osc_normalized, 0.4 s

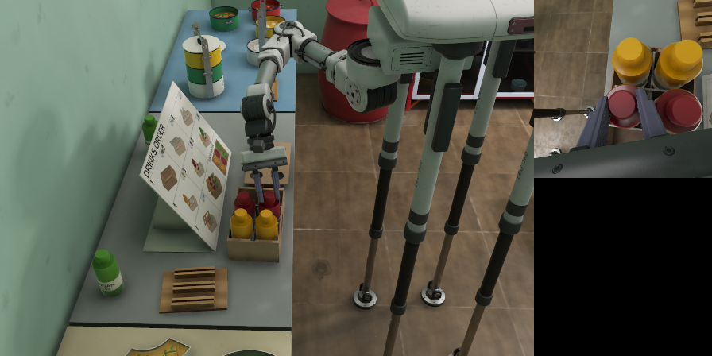R 516 154 134, -8 58 -81, 99 14 1, 31. Base. Camera 563 1164 1065, -3 -76 -65, -100 7 -3

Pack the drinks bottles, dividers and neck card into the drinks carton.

[0.003, 0.000, -0.019, 0.000, 0.000, 0.000, 0.60, 0.000, 0.000, 0.000]
